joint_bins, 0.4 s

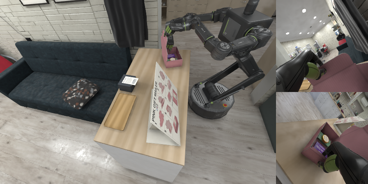R joints 77 36 -69 79 101 -70 -54, 556 -118 45, 16 0 -99, 3 100 1, 0, tips 15 36 124, 17 54 125, 7 45 62, -10 42 56, -22 42 51. L joints 91 20 -75 98 20 -76 76, 624 -4 255, 64 -12 -75, -76 2 -65, 0, tips 15 -38 124, 17 -53 125, 6 -45 62, -11 -42 56, -22 -42 51. Torso joints 367. Base. Camera 852 985 761, 5 -65 -75, -99 7 -13

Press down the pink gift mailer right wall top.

131 129 123 128 131 130 128 0 128 128 128 128 128 128 128 128 128 128 128 128 128 128 128 109 137 106 157 41 127 166 0 128 128 128 128 128 128 128 128 128 128 128 128 128 128 128 128 128 128 128
